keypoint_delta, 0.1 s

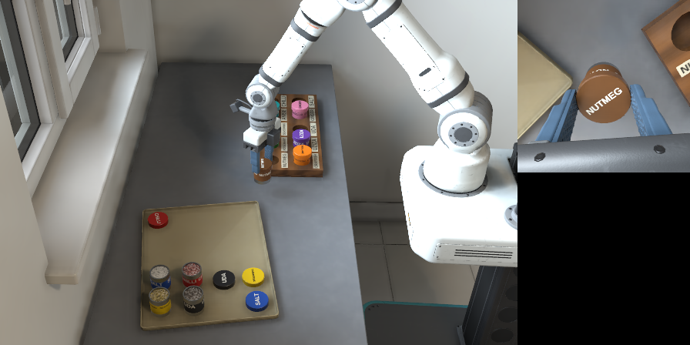R 12 1091 1437, 0 100 -1, 55 1 83, 52. Base. Camera 1196, 0 62 79, 100 0 0

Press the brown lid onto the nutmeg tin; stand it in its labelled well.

R512500556504501511495500493 B500500500
